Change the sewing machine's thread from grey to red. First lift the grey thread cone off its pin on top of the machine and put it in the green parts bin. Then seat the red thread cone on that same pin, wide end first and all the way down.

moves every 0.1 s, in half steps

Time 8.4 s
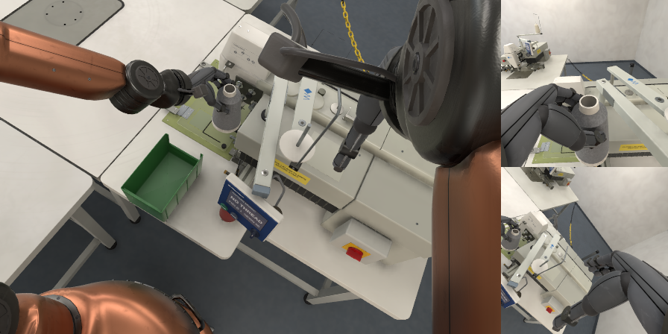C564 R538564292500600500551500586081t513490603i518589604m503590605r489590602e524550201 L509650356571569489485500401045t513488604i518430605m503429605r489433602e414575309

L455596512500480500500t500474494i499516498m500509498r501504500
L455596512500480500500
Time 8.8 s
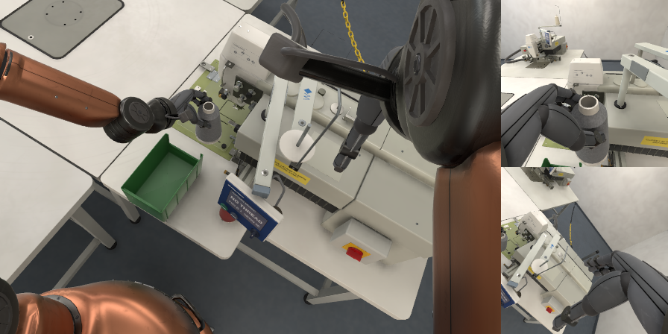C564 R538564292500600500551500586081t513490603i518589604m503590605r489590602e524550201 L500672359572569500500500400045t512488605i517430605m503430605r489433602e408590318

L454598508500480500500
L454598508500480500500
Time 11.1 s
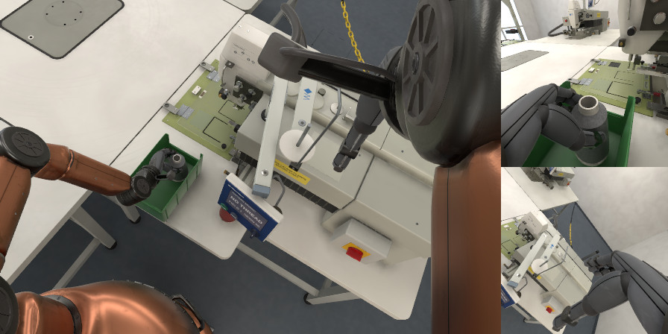C564 R538564292500600500551500586081t513490603i518589604m503590605r489590602e524550201 L479753364565572523533501405045t512488605i517431605m503430605r489433602e410661319

L498540501
L500526500
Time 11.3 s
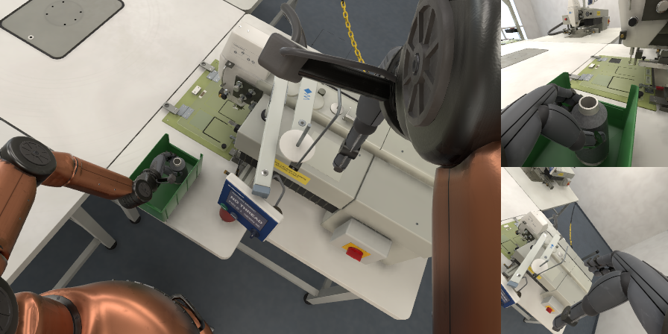C564 R538564292500600500551500586081t513490603i518589604m503590605r489590602e524549201 L479758364565572523533501405045t512488605i517431605m503430605r489433602e411665318

L500514500t501480496i499511499m500507499r501503500
Lt500493500i500504500m500502500r500501500
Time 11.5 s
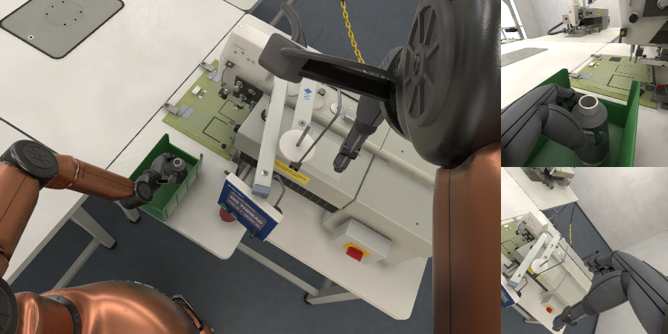C564 R538564292500600500551500586081t513490603i518589604m503590605r489590602e524549201 L479759364565572523533501405046t513488605i517431605m503430605r490433602e412666317

L499504498t499501500i500499500m500499500r500499500
Lt499503500i500497500m500497500r500496500
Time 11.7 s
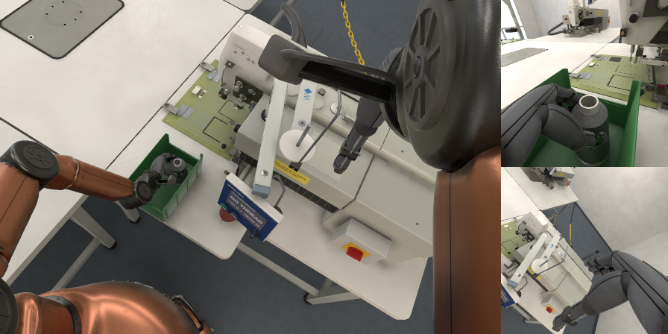C564 R538564292500600500551500586081t513490603i518589604m503590605r489590602e524549201 L479759364565572523533501406048t513490605i518430605m503429605r489432602e412666317

Lt499504500i500495500m500495500r500494500
Lt499510499i500491500m500491500r500491500
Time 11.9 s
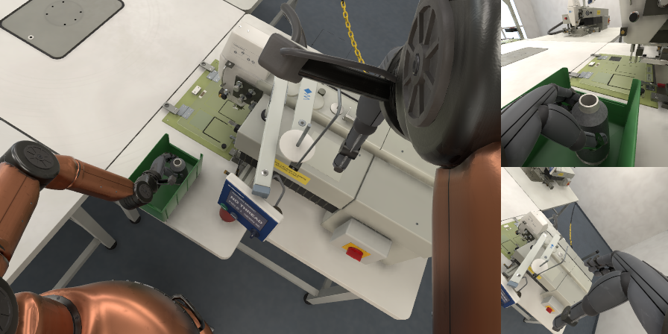C564 R538564292500600500551500586081t513490603i518589604m503590605r489590602e524549201 L479760364565572523533501406052t513492605i518427605m503426605r490429602e412667317

Lt500508500i500494500m500495500r500494500
Lt500504500i500499500m500500499
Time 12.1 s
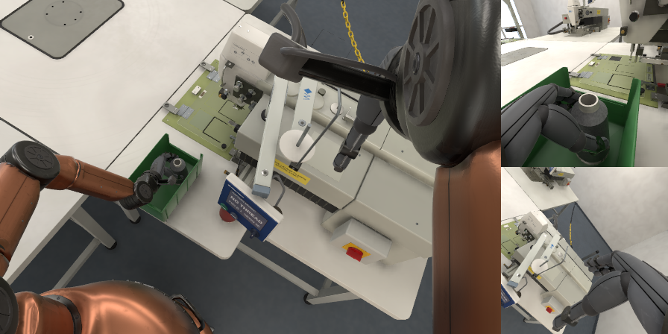C564 R538564292500600500551500586081t513490603i518589604m503590605r489590602e524549201 L479760364565572523533501406064t512498604i518421605m503421605r489424602e412667317

Li500503500m500503500
Lt500499500m500502500
Li500501500
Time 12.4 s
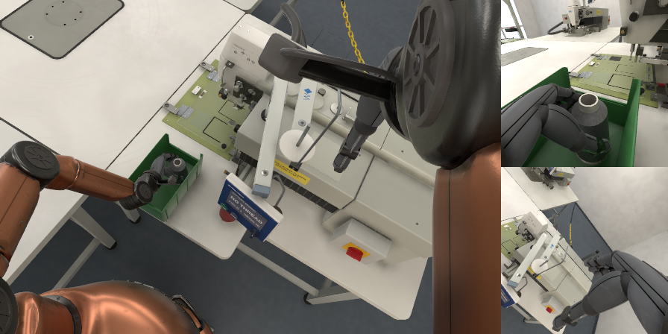C564 R538564292500600500551500586081t513490603i518589604m503590605r489590602e524549201 L479760364565572523533501406062t512498605i518424605m503424605r490423602e412667317

hold
hold
L500490500t500504500i500496500m500496500r500495500
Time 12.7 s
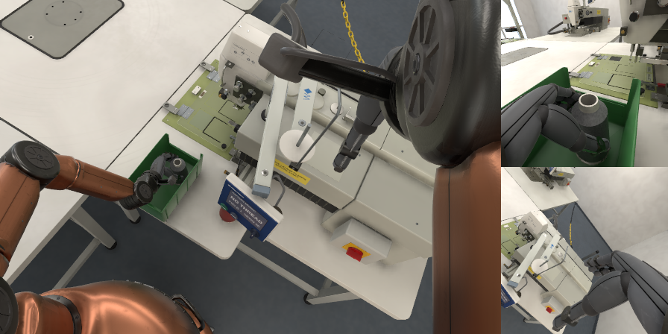C564 R538564292500600500551500586081t513490603i518589604m503590605r489590602e524549201 L479760364565572523533501406062t512498605i518424605m503424605r490423602e412667317

L499478498t500506500i500493500m500493500r500493500
L499456498497500499500t500507500i500492500m500492500r500493500
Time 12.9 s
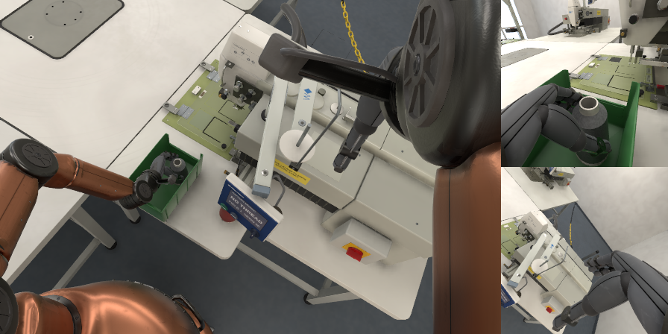C564 R538564292500600500551500586081t513490603i518589604m503590605r489590602e524549201 L479758364565572523533501406069t512501605i518420606m503420605r489419602e411665318

L498434494
L502418482499498503500r500498500
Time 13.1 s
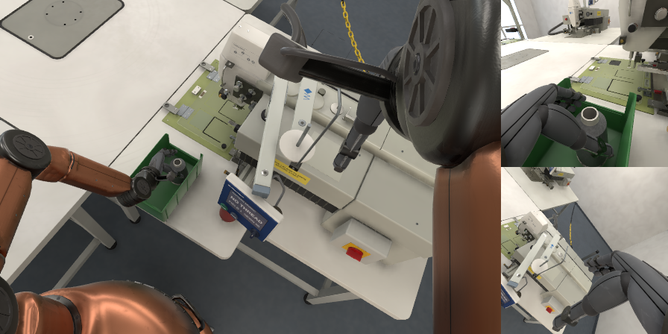C564 R538564292500600500551500586081t513490603i518589604m503590605r489590602e524549201 L479751363565572523533500406077t512505605i518415605m503416605r489416602e409659320

L511416466498494507500
L522430443496494508500
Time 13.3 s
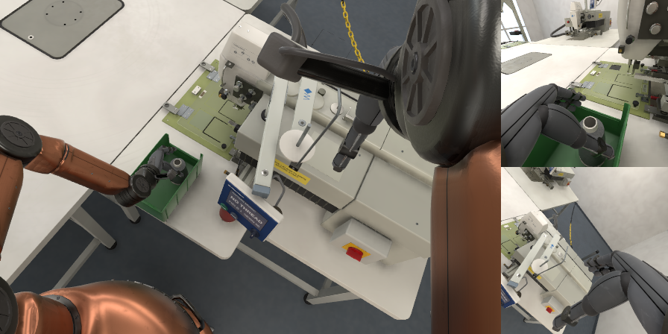C564 R538564292500600500551500586081t513490603i518589604m503590605r489590602e524549201 L480741360563574524535500406078t512506605i518415605m503415605r489415602e408651323

L530452423498496505500e510478509
L536478412500498500500e515516499
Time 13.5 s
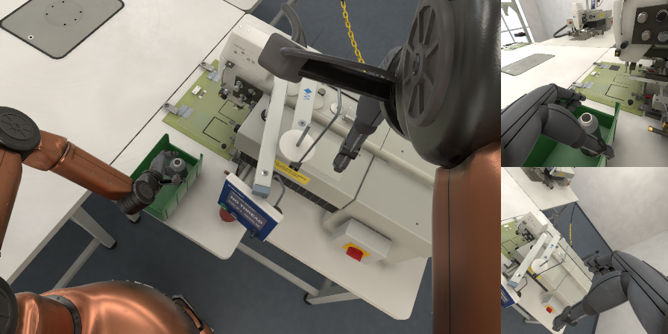C564 R538564292500600500551500586081t513490603i518589604m503590605r489590602e524550201 L482736352561576524537500407078t512506605i518415606m503415605r489415602e409648324

L539500409502498495500
L545518413504500488500
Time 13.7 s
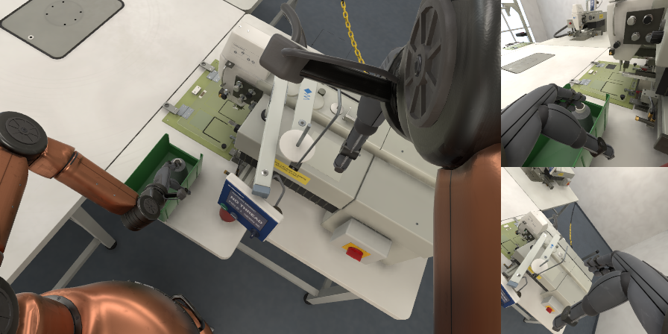C564 R538564292500600500551500586081t513490603i518589604m503590605r489590602e524550201 L487735342562574525537500407078t512506605i518415606m503415605r489415602e411653323

L555530423507504485500
L566532440507508483500
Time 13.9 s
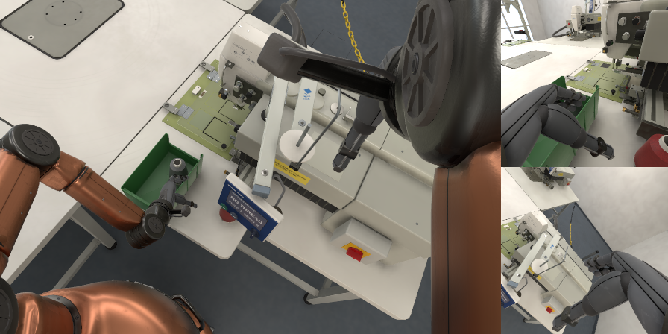C564 R538564292500600500551500586081t513490603i518589604m503590605r489590602e524550201 L493738333567570526536500407078t512506605i518415606m503415605r489415602e416660321

L571530455507508483500
L558520473506506487500
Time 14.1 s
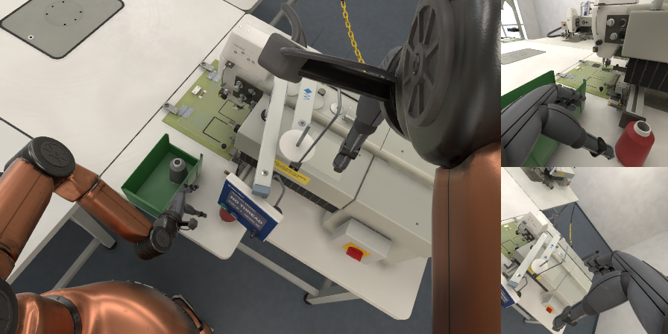C564 R538564292500600500551500586081t513490603i518589604m503590605r489590602e524550201 L501741328572565525533500406078t512506605i518415606m503415605r489415602e421666318

L539512484503504490500
L519504493
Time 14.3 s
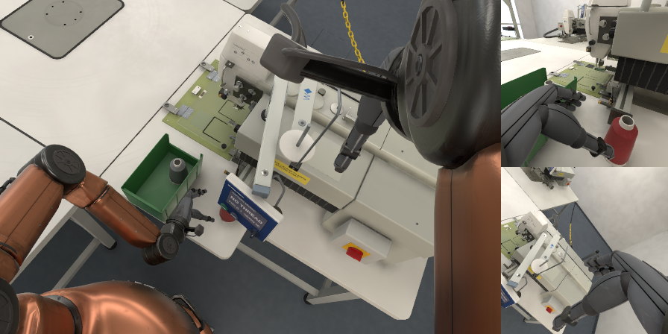C564 R538564292500600500551500586081t513490603i518589604m503590605r489590602e524550201 L505743326574562525532500405078t512506605i518415606m503415605r489415602e425669317

hold
hold
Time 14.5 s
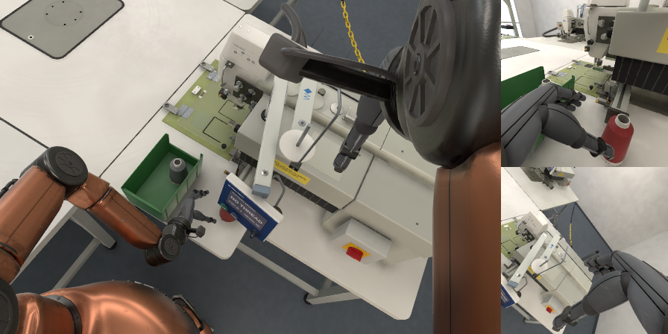C564 R538564292500600500551500586081t513490603i518589604m503590605r489590602e524550201 L506743325575561525532500405078t512506605i518415606m503415605r489415602e425670316

hold
L508510504
